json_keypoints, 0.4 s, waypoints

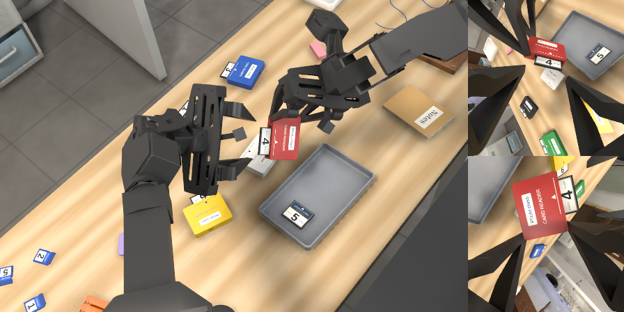R 415 -44 140, 58 28 -76, 36 75 55, 54. L 431 39 153, -8 -71 -70, -38 67 -64, 56. Camera 81 352 790, 44 -36 -82, -74 -66 -11
{"right": {"points": [344.8, -76.8, 231.3, 401.5, -71.5, 119.3, 428.4, -15.7, 160.3]}, "left": {"points": [440.0, 124.0, 237.4, 416.1, 64.5, 129.2, 445.0, 13.5, 177.3]}}

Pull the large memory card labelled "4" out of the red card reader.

{"right": {"points": [344.8, -76.8, 231.6, 403.3, -67.6, 122.4, 426.6, -19.3, 157.9]}, "left": {"points": [430.9, 108.6, 220.2, 406.8, 47.7, 112.8, 436.4, -2.4, 161.2]}}
